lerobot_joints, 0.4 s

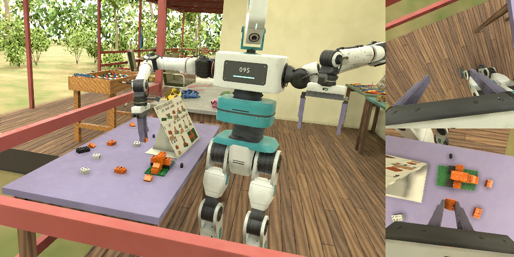R joints 80 93 -99 116 -91 72 -79, 312 -423 131, -3 11 -99, 98 20 -1, 31. L joints -3 114 12 124 114 -83 36, 329 362 326, 0 0 -100, 0 -100 0, 128. Torso joints 398. Base. Camera 1623 412 618, -88 -39 -26, -42 91 7
{"right_j1.pos": 79.7, "right_j2.pos": 93.2, "right_j3.pos": -98.6, "right_j4.pos": 116.4, "right_j5.pos": -91.2, "right_j6.pos": 71.9, "right_j7.pos": -79.2, "right_grip.pos": 24, "left_j1.pos": -3.2, "left_j2.pos": 113.8, "left_j3.pos": 12.0, "left_j4.pos": 124.3, "left_j5.pos": 114.3, "left_j6.pos": -83.4, "left_j7.pos": 36.1, "left_grip.pos": 100, "t1.pos": 398.5, "forward.pos": 0.0, "left.pos": 0.0, "turn_left.pos": 0.0}

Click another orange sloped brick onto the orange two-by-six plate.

{"right_j1.pos": 75.2, "right_j2.pos": 84.2, "right_j3.pos": -99.9, "right_j4.pos": 120.2, "right_j5.pos": -97.5, "right_j6.pos": 66.8, "right_j7.pos": -65.2, "right_grip.pos": 16, "left_j1.pos": -3.1, "left_j2.pos": 113.8, "left_j3.pos": 12.0, "left_j4.pos": 124.3, "left_j5.pos": 114.4, "left_j6.pos": -83.5, "left_j7.pos": 36.1, "left_grip.pos": 100, "t1.pos": 398.5, "forward.pos": 0.0, "left.pos": 0.0, "turn_left.pos": 0.0}
